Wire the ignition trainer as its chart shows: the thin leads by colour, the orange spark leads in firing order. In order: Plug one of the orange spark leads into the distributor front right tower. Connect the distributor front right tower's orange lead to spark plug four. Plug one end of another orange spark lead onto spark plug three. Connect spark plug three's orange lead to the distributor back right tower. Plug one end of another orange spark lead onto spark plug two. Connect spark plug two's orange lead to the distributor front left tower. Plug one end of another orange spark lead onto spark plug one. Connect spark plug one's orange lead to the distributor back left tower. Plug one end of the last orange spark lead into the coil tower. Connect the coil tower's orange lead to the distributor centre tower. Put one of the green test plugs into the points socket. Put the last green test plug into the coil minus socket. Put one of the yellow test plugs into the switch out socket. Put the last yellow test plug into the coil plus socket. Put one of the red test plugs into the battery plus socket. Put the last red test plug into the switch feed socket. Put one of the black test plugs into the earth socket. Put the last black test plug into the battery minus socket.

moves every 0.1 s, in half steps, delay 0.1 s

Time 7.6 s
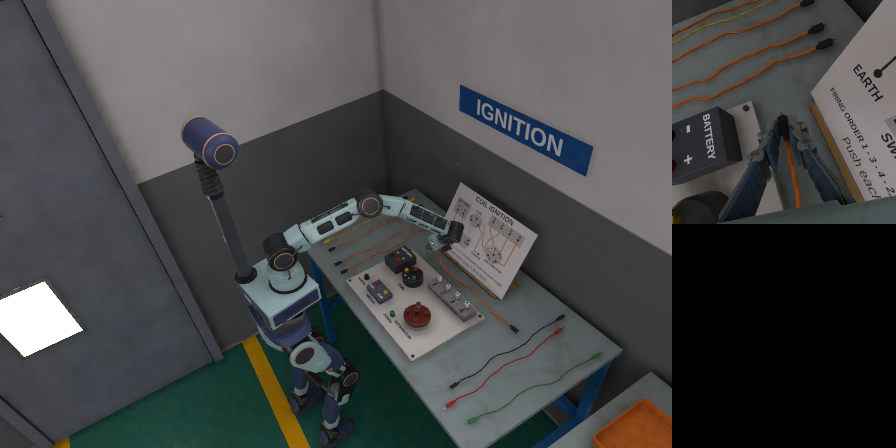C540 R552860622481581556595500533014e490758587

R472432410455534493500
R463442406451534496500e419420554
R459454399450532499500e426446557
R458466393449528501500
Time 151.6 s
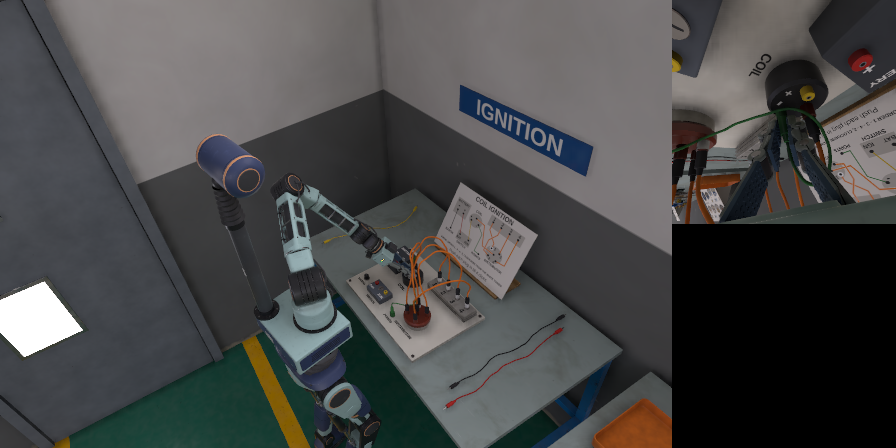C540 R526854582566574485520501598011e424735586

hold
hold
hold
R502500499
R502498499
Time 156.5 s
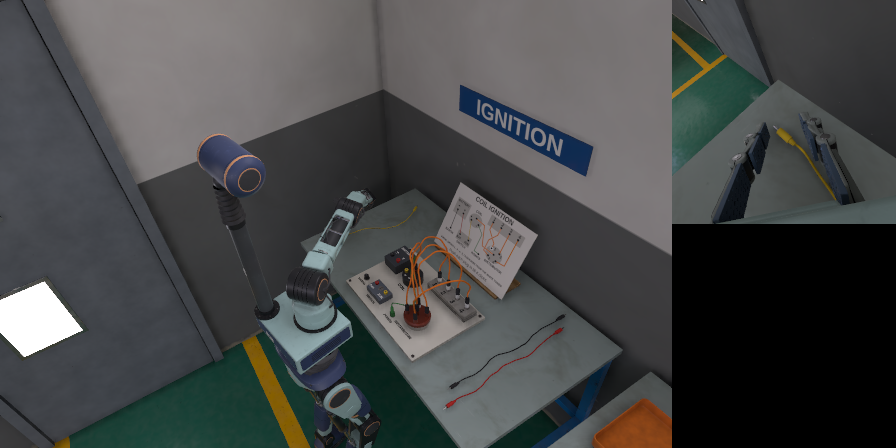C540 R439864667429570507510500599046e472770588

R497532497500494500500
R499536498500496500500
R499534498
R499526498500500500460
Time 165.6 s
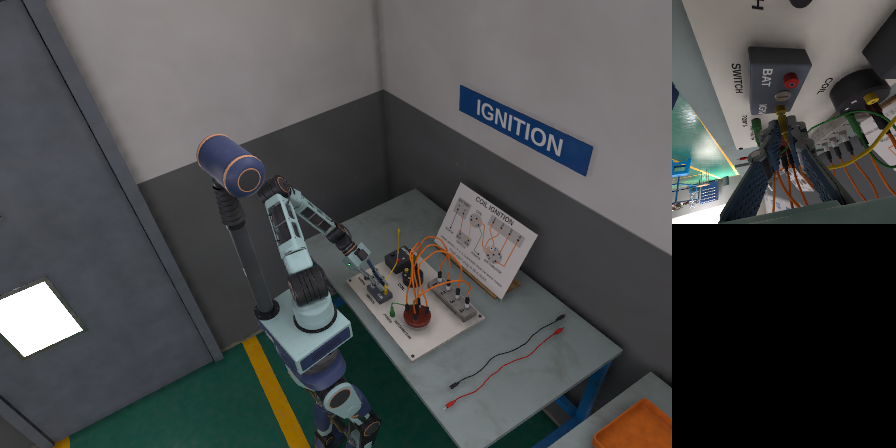C540 R495856572558568455563498578011e412734582

R502514499
R502516499500500500500
R502516499500500500500
R502516499500500500500
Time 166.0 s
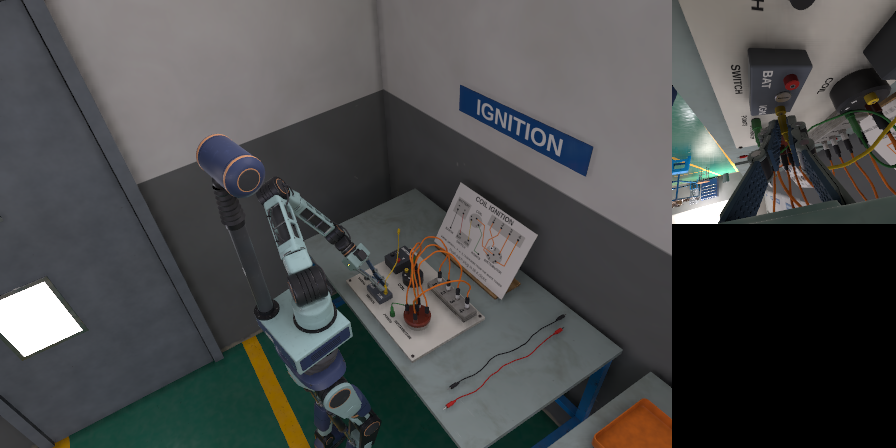C540 R495857572559567454563497578011e411736583

R502512499498500501500
R502514499498500501500
R502516499500500500500
R502516499500500500500
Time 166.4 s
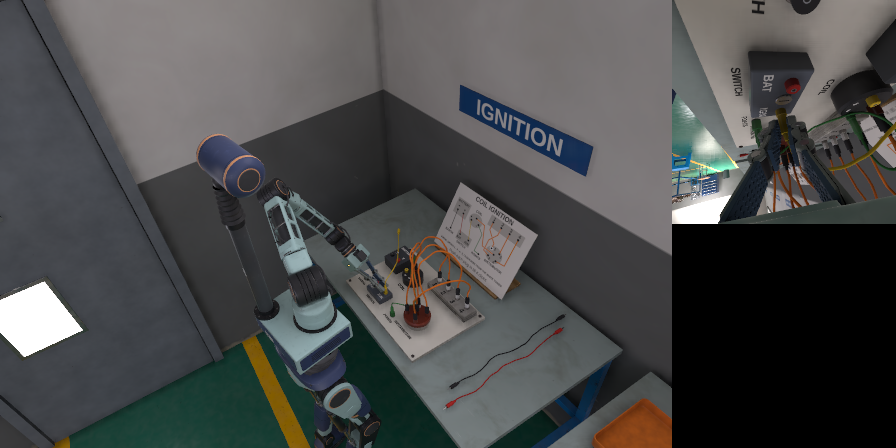C540 R495857572560565453563498577011e410738584

R502518499500500500500
R502518499500500500500
R502518499500500500500
R502518499498500501500
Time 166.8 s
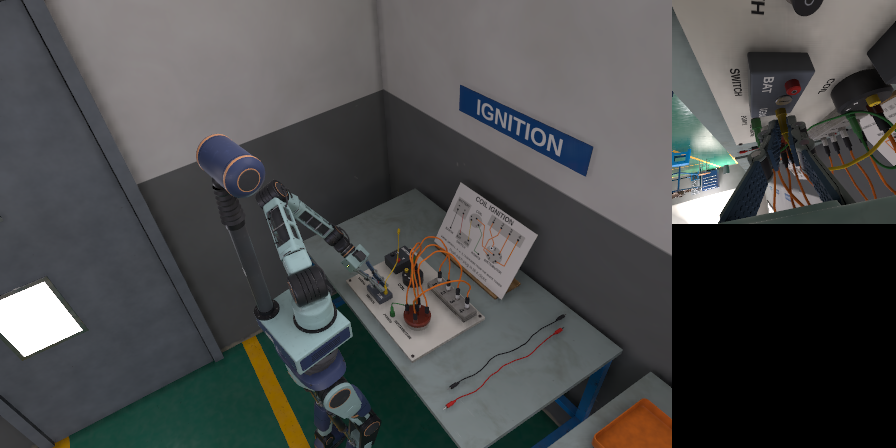C540 R495858572561562452563498577011e409741584

R502518499498500501500
R501518498499500498500
R501518498500500500500
hold
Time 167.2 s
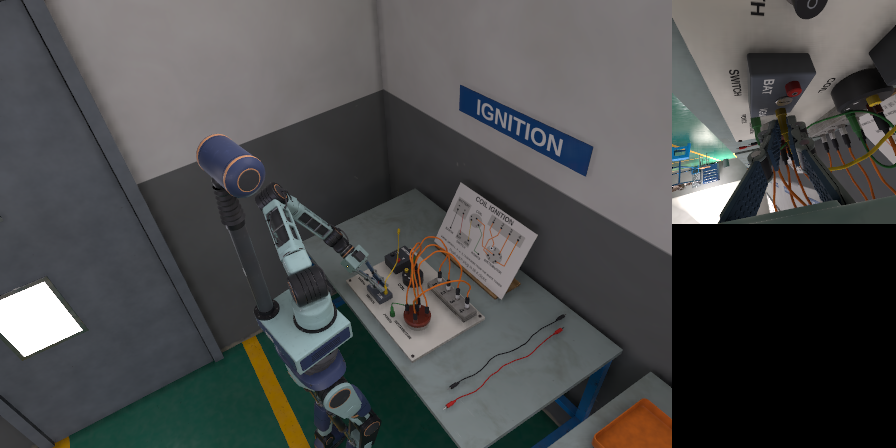C540 R495858572563559450563498577011e407744585

R503518497
R502502501500500500500
hold
hold
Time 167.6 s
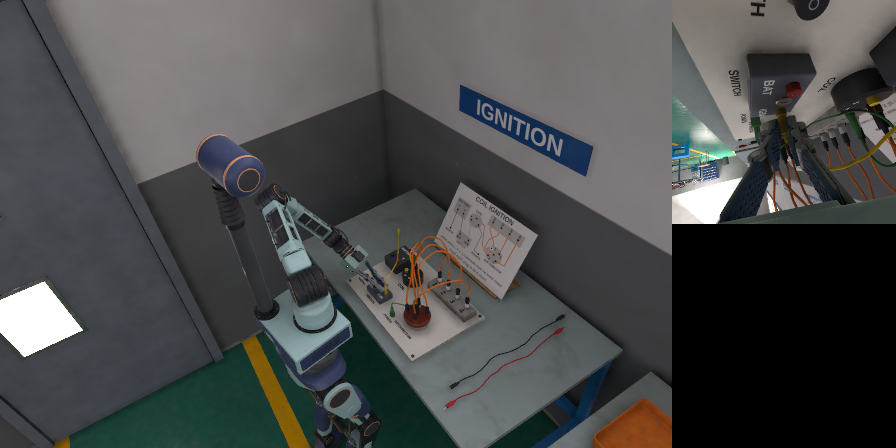C540 R495858572564558449563498577011e407745585

hold
hold
R502500499
R502498499
hold
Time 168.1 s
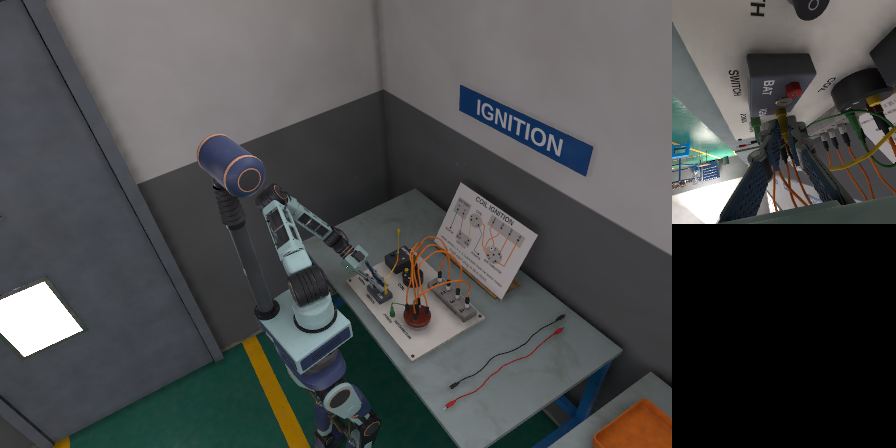C540 R495858572564558449564498577011e407744585

hold
R502498499500500500512
hold
hold
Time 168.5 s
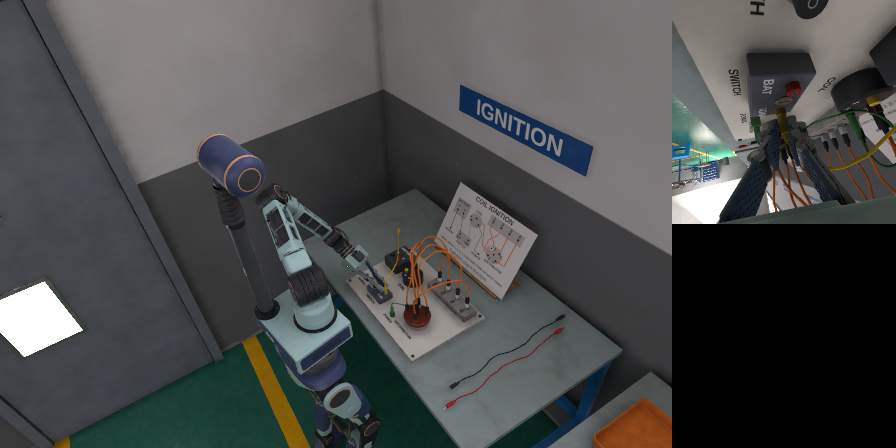C540 R495858572563558449564498577015e407744585

hold
hold
hold
R487482514
R474462527503504503500
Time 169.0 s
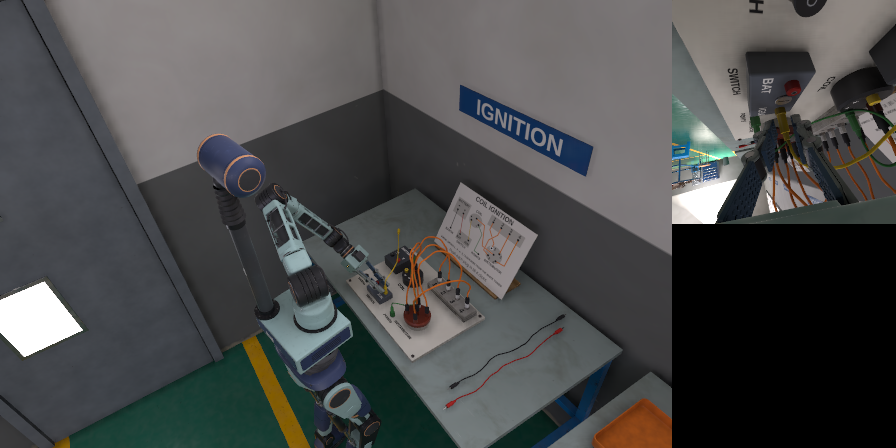C540 R495858572563558449564498577023e407744585

R468438537509510510500
R473420540515516517500
R479406545523524523500
R484404550530530529500
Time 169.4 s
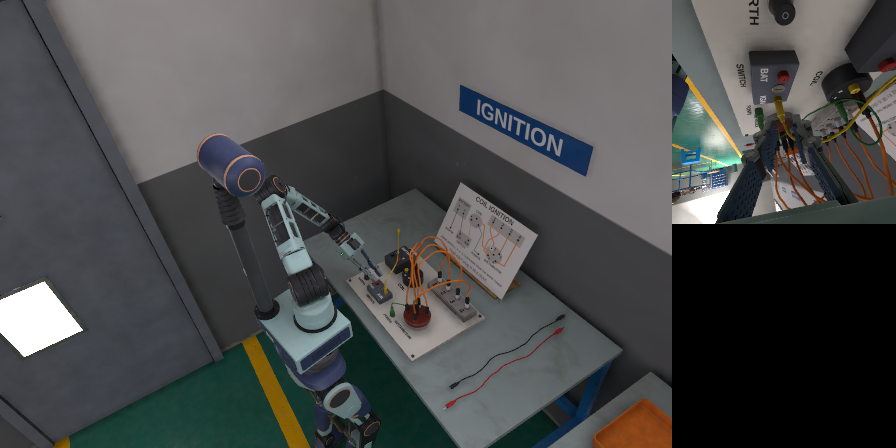C540 R489845579556565449568498573023e411729579

R486424555537534532500
R485450560539536531503
R477490570542534528500
R469528580546534525500
